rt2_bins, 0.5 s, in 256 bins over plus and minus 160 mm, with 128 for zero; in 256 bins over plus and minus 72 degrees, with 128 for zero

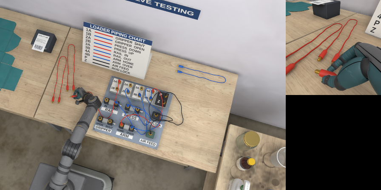R 611 123 29, -32 60 -74, 92 39 -8, 3, tips 13 28 105, 13 50 106, 6 38 53. Base. Camera 178 -419 1957, 28 7 -96, 30 -95 2

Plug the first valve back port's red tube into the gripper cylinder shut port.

0 192 123 116 132 123 109 255 128 128 128 128 128 128 128 128 128 128 128 128
